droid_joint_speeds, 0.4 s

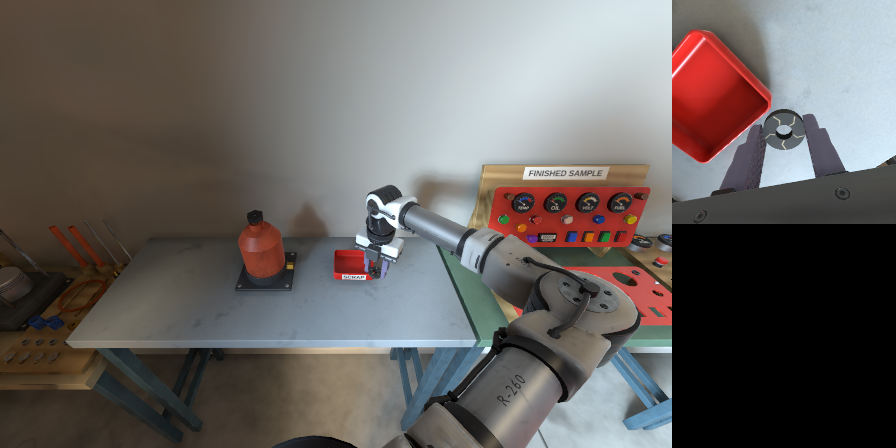R joints 74 96 -97 98 -85 83 66, 713 -220 917, -1 0 -100, -67 -75 1, 36. Torso joints 669. Base. Camera 254 -17 1473, 76 -15 -63, -20 -98 0

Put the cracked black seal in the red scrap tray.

[-0.50, -0.04, -0.02, -0.49, 0.02, 0.02, 0.01, 0.77, 0.000, 0.000, 0.000, 0.000]
